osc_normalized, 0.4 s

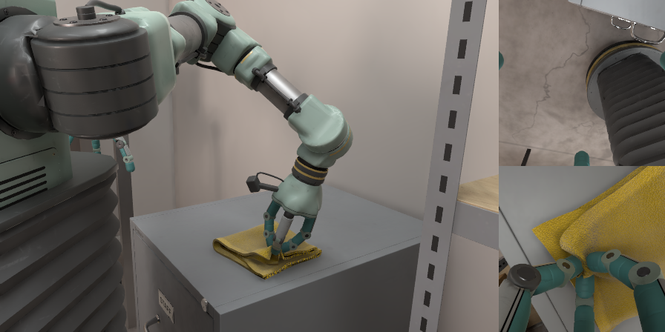R 397 -344 46, 4 32 -94, 99 -12 1, 4, tips 0 -6 146, 11 6 146, -7 8 145. L 475 76 160, 0 0 -100, 0 -100 0, 142, tips 0 82 147, 71 -41 147, -71 -41 147. Camera -316 -441 394, 94 20 -26, 21 -98 1

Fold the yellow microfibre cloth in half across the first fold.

[0.006, 0.003, 0.001, -0.011, 0.018, -0.005, 0.44, 0.000, 0.000, 0.000, 0.000, 0.000, 0.000, 0.000, 0.000, 0.000, 0.000, 0.000, 0.000, 0.000, 0.000, 0.000, -1.00, 0.000, 0.000, 0.000, 0.000, 0.000, 0.000, 0.000, 0.000, 0.000]
